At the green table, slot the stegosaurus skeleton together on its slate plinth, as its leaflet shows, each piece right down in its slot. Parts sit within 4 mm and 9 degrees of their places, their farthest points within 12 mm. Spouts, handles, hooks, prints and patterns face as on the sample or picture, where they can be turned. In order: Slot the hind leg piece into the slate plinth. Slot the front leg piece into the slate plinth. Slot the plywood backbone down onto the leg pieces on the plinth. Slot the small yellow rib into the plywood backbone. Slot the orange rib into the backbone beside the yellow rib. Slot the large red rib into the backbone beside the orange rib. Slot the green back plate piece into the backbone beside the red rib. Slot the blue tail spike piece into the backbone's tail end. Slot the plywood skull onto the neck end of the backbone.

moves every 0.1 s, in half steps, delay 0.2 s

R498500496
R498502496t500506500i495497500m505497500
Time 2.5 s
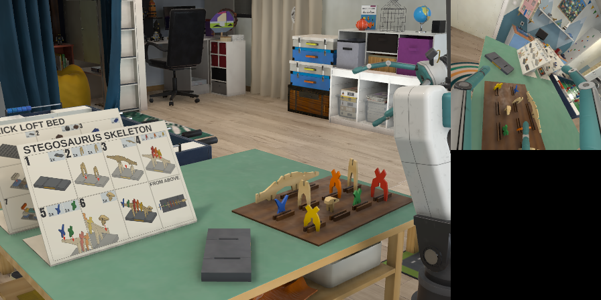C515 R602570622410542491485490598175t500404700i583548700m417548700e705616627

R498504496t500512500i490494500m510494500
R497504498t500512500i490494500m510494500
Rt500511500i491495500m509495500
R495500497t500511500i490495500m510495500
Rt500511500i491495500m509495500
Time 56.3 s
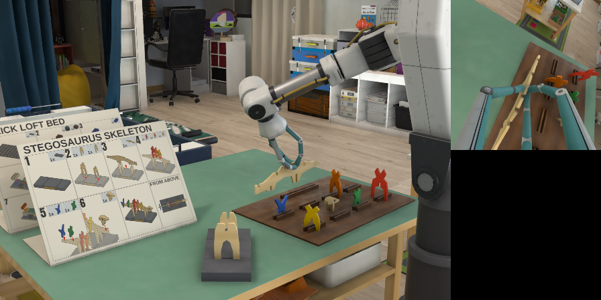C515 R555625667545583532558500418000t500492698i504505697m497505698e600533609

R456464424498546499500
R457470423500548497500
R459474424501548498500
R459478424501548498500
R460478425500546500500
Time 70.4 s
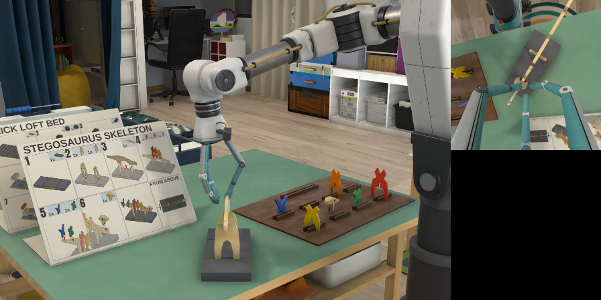C515 R500616573512599500401511503020t500484697i515508699m485508700e574521594

Rt500496504
hold
R497540493t500495505
hold
hold
Rt500495504
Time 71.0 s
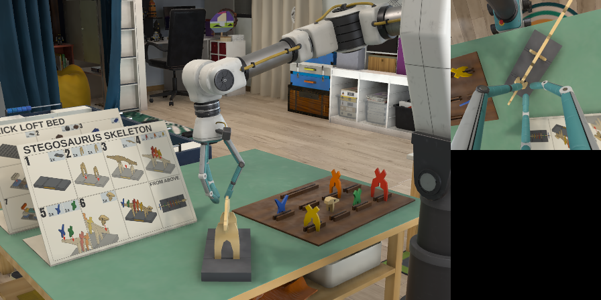C515 R500616572512599501401512503021t500484699i515508699m485508700e574521594

hold
Rt500495504
Rt500494503
hold
R497536493
R497494493
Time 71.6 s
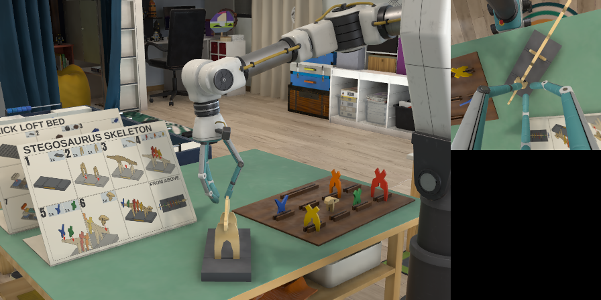C515 R500616572512599501401512503021t500483700i515508699m485508700e573520594

R498462489502500501500e519464526
R498448472
R497450453502502501500t500501499
R498472434499502502500t500504498
R495490428t500504497
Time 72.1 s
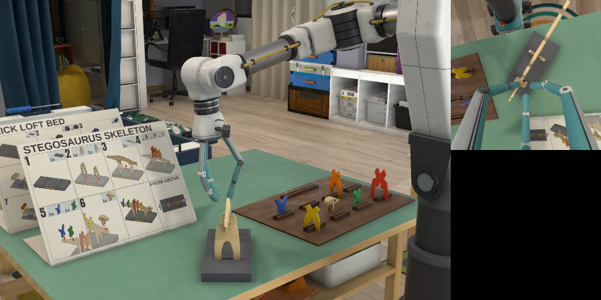C515 R499613571512599501401512502025t500478703i515508699m485508700e574518595

R494500432498500503500
R496504440
R496504460
hold
hold
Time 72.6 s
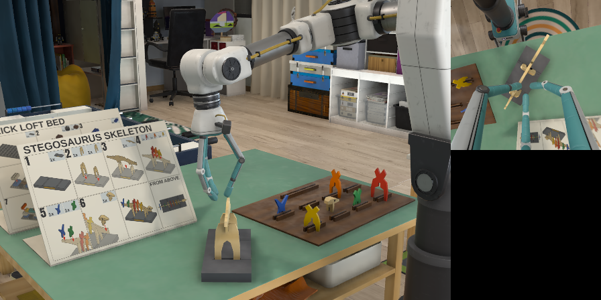C515 R499609557510599500401510503022t500483699i515508699m485508700e572517593

hold
hold
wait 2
R499510502
R500516503
R500520503
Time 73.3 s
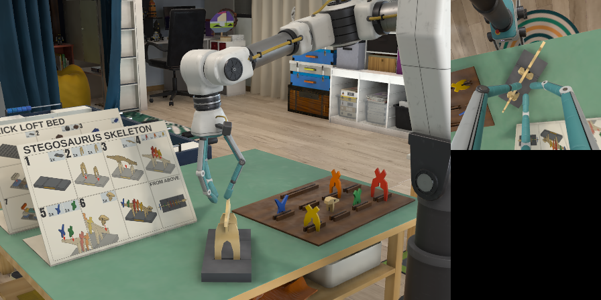C515 R499609554510600500401510503022t500483699i515508699m485508700e571517592

R499522502
R497522500
R497526500
R497530498t500498502e504502505
R495534497e508508506
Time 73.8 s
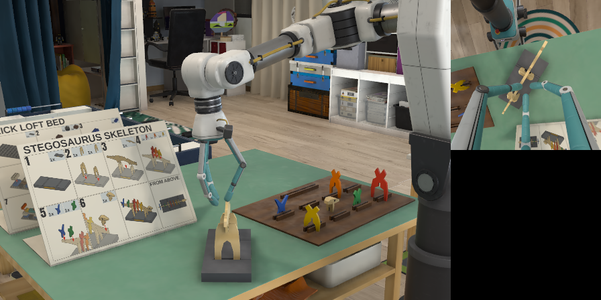C515 R500610555510600500401510503020t500484698i515508699m485508700e571518592

R496540495t500497503e504508505
R495544494t500496503e510516507
Rt500496504
Rt500495504
Rt500495505
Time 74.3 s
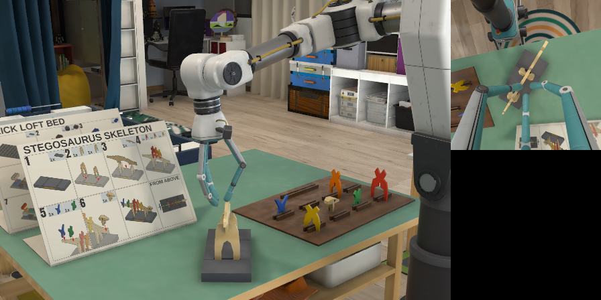C515 R500611555511599500401511503020t500485697i515508699m485508700e570518591

R497544493t500495505
Rt500494505
hold
Rt500495505
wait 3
R497520505499500502500
